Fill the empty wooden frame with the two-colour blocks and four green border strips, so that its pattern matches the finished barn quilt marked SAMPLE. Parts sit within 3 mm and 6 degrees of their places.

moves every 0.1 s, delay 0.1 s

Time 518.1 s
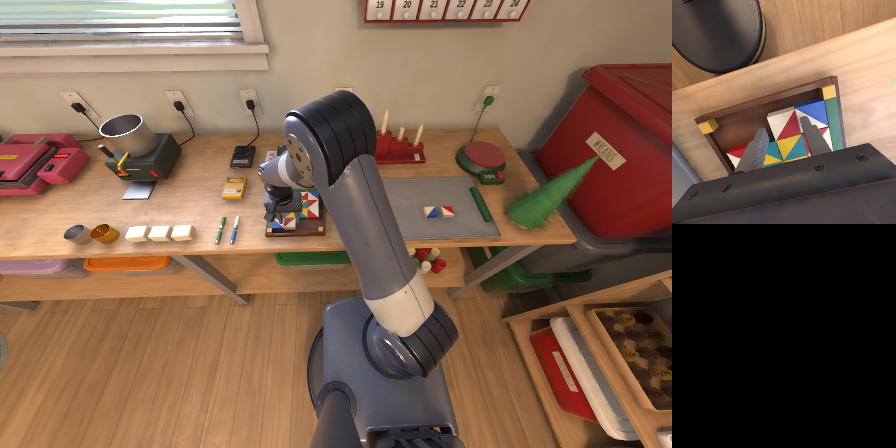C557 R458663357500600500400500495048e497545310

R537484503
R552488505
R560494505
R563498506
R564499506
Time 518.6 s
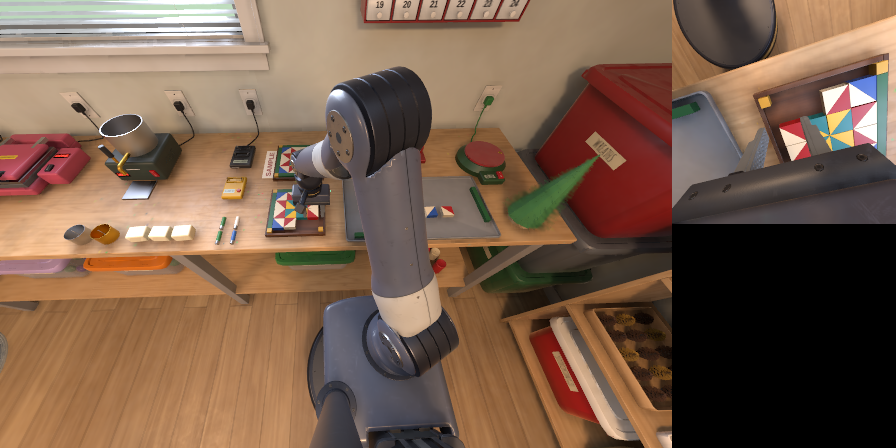C557 R486658360500600500400500495048e513537309

R564500506
R565500506
R565500506
R564499505
R565500506
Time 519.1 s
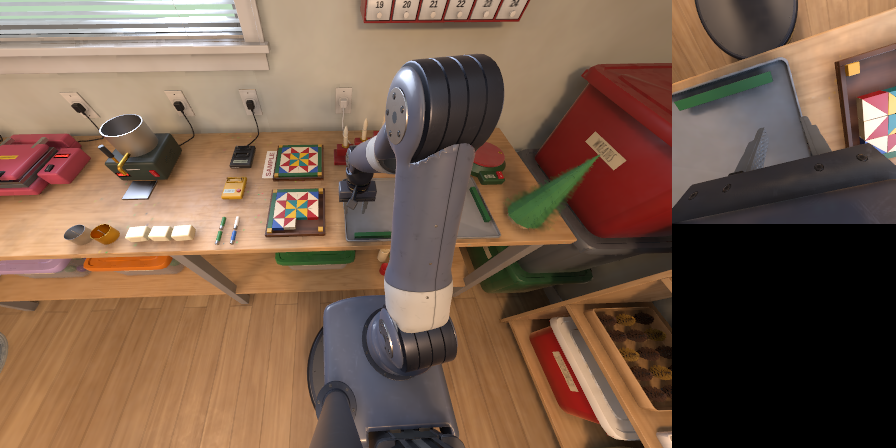C557 R520658364499600500400499495048e529535309

R565500506
R565500506
R565499506
R565500506
R565500506
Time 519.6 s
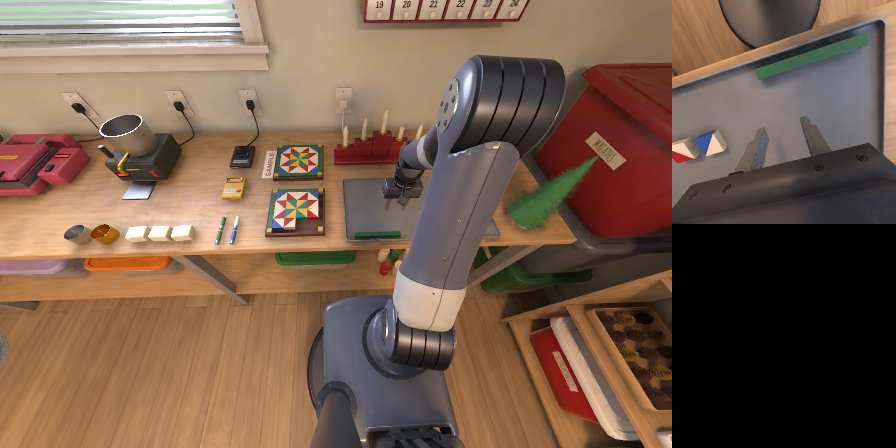C557 R555658367499600500400499495048e544536312

R564499506
R564500506
R563502506
R560503506
R548506505
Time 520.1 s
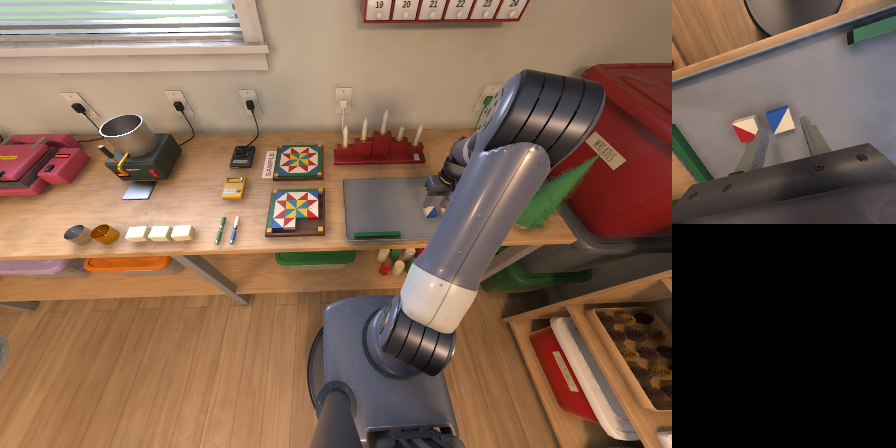C557 R588659371499600500400499495048e561543315

R535509503
R521510502
R511508501
R504505500
R501503500500500499500
